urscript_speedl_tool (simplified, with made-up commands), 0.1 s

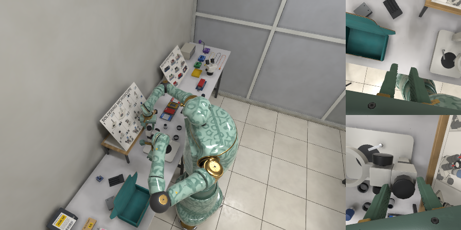R -163 1223 965, -1 100 -1, -100 -1 7, 48. L -111 1089 641, -27 96 11, 40 1 92, 22. Base. Camera 1443, 1 75 67, 100 -1 0

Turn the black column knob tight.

right: speedl(in_tool([0.004, -0.005, -0.003, 0.00, 0.00, 0.00]), a=5)
right: rq_move(236)
left: speedl(in_tool([0.000, 0.000, 0.000, 0.00, 0.00, 0.00]), a=5)
left: rq_move(205)
set_base([0.000, 0.000, 0.00])
